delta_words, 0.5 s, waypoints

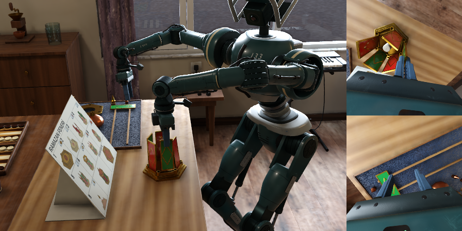R -233 780 1904, 13 97 -21, -13 -19 -97, 56. L -47 728 1344, 1 100 0, 19 0 -98, 4. Base. Camera 880, -1 42 91, 100 3 0

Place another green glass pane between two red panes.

R left 35 down 40 away 68 tipaway 11 ccw 10 tipleft 8 L left 1 down 1 away 2 tipaway 0 close 4 B500500500
